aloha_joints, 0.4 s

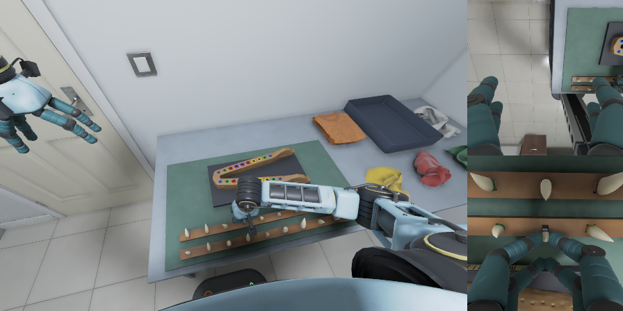R joints 33 37 -73 115 -142 88 160, 338 -97 66, 7 0 -100, -3 100 0, 3, tips 19 -9 131, 19 10 131, -19 5 130, -19 -6 130. L joints 107 60 -86 97 -79 108 -51, 468 301 430, 0 0 -100, 0 -100 0, 112, tips 19 66 131, 19 -66 131, -19 -66 131, -19 66 131. Torso joints 776. Base. Head -12 52. Camera 127 -15 709, 60 -13 -79, -21 -98 0
[1.867, 1.046, -1.495, 1.688, -1.378, 1.882, -0.894, 1.00, 0.019, 0.066, 0.131, 0.019, -0.066, 0.131, -0.019, -0.066, 0.131, -0.019, 0.066, 0.131, 0.571, 0.647, -1.275, 2.010, -2.486, 1.535, 2.790, 0.03, 0.019, -0.009, 0.131, 0.019, 0.010, 0.131, -0.019, 0.005, 0.130, -0.019, -0.006, 0.130, 0.776, 0.000, 0.000, 0.000, -0.210, 0.907]

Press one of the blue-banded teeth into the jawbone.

[1.867, 1.046, -1.496, 1.687, -1.379, 1.881, -0.894, 1.00, 0.019, 0.066, 0.131, 0.019, -0.066, 0.131, -0.019, -0.066, 0.131, -0.019, 0.066, 0.131, 0.791, 0.778, -1.200, 1.971, -2.188, 1.518, 2.179, 0.00, 0.019, 0.001, 0.126, 0.019, -0.008, 0.123, -0.019, -0.007, 0.123, -0.019, 0.007, 0.123, 0.777, 0.000, 0.000, 0.000, -0.210, 0.907]
